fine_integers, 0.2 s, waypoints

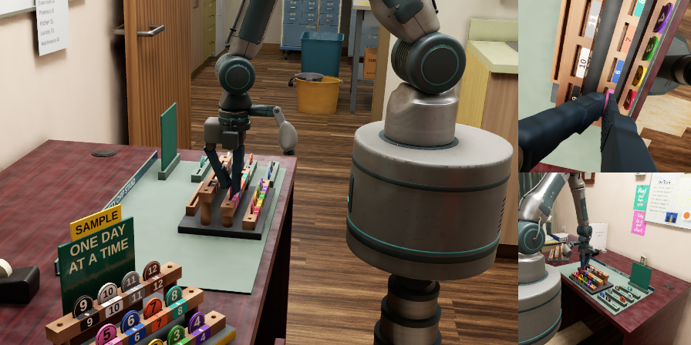R 398 197 97, 0 0 -100, -99 -17 0, 2. Base. Camera -34 1436 616, 27 -90 -35, -95 -30 3
39774,19652,9682,-23988,20272,-42,198,0,0,0

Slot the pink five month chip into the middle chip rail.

39833,19644,9119,-23972,20254,-42,0,6,-18,-1
